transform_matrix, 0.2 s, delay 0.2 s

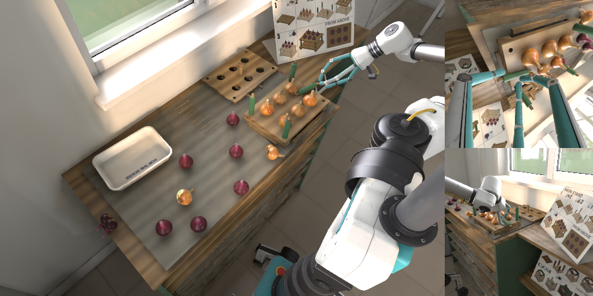R 306 -655 114, 58 33 -75, 58 48 66, 27, tips 0 -42 200, 7 4 199, -8 4 200. Base. Camera 136 308 969, 32 -46 -83, -83 -56 -1
matrix: -0.578 0.578 0.576 0.306 0.812 0.479 0.333 -0.655 -0.083 0.660 -0.747 0.114; gripper: 0.027; thumb: 0.000 -0.042 0.200; index: 0.007 0.004 0.199; middle: -0.008 0.004 0.200
base: 0.000 0.000 0.000

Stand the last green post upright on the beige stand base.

matrix: -0.365 0.788 0.496 0.314 0.919 0.222 0.325 -0.658 0.146 0.574 -0.805 0.113
